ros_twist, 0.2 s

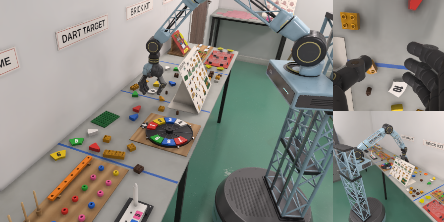R 762 -242 79, 1 0 -100, 96 -26 1, 56, tips 0 -41 176, 30 39 178, 0 38 178, -30 39 178. Base. Camera 706 1174 826, -2 -85 -53, -100 -1 6

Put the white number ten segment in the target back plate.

twist: {linear: {x: 0.009, y: -0.261, z: -0.009}, angular: {x: 0.00, y: 0.02, z: -0.63}}
gripper: {position: 0.056}
thumb: {thumb_x: 0.000, thumb_y: 0.000, thumb_z: 0.000}
index: {index_x: 0.000, index_y: 0.000, index_z: 0.000}
middle: {middle_x: 0.000, middle_y: 0.000, middle_z: 0.000}
ring: {ring_x: 0.000, ring_y: 0.000, ring_z: 0.000}
cmd_vel: {linear: {x: 0.000, y: 0.000}, angular: {z: 0.00}}
